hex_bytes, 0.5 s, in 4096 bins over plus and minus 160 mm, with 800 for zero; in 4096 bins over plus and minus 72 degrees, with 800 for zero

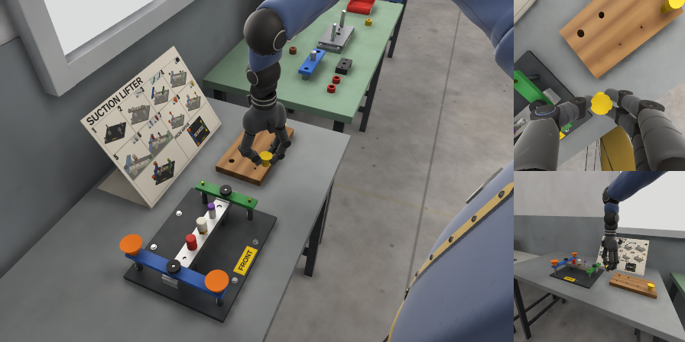R 23 719 777, 3 100 2, 92 -4 40, 15, tips 0 -20 176, 15 18 178, -15 17 178. Base. Camera 856, 0 71 71, 100 0 0

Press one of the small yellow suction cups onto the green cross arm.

4305AD7227E580573AFF3800800800800800800800800800800800800
